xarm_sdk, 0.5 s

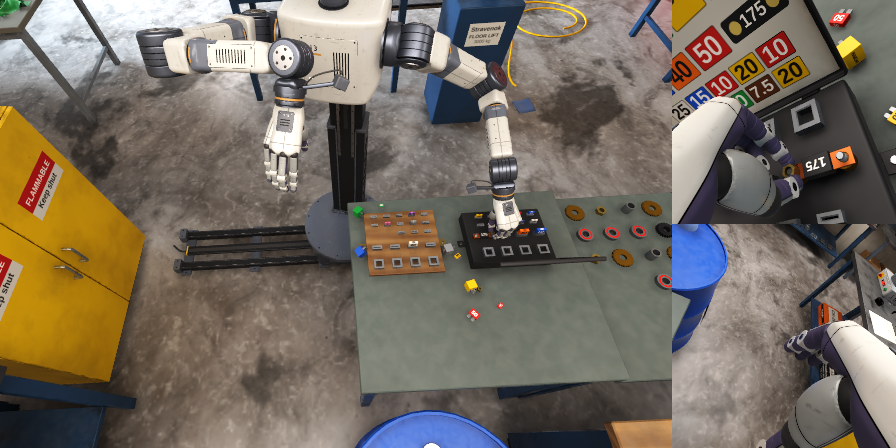R 521 19 1379, 0 0 -100, 100 0 0, 96, tips 15 -12 123, 21 106 124, 4 106 125, -13 107 122, -28 104 102. L 343 576 953, 0 0 -100, -89 -46 0, 0, tips 15 -35 124, 16 -57 125, 6 -43 72, -10 -40 64, -21 -39 58. Base. Camera 1008 240 2019, -48 -14 -86, -22 98 -4
right.set_servo_cartesian([521.0, 19.1, 1379.5, -180.0, 0.0, 90.0])
right.set_gripper_position(850)
right.move_thumb(15.0, -12.0, 123.1)
right.move_index(21.1, 105.6, 124.2)
right.move_middle(4.0, 106.3, 125.3)
right.move_ring(-12.5, 106.7, 121.6)
right.move_little(-28.1, 104.4, 102.2)
left.set_servo_cartesian([343.3, 575.7, 952.7, -179.8, -0.1, -62.3])
left.set_gripper_position(0)
left.move_thumb(15.4, -35.3, 124.0)
left.move_index(15.9, -57.1, 125.3)
left.move_middle(6.5, -43.4, 71.6)
left.move_ring(-9.6, -39.8, 64.0)
left.move_little(-21.2, -39.4, 57.6)
base.move(0.0, 0.0, 0.0)

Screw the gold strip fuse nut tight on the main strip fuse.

right.set_servo_cartesian([520.6, 18.7, 1379.7, -180.0, 0.0, 89.9])
left.set_servo_cartesian([342.3, 575.4, 952.8, -179.8, 0.0, -83.2])
left.move_thumb(18.3, -64.5, 110.8)
left.move_index(21.6, -27.7, 110.0)
left.move_middle(6.5, -43.4, 67.2)
left.move_ring(-9.5, -39.7, 59.4)
left.move_little(-20.7, -39.7, 54.1)
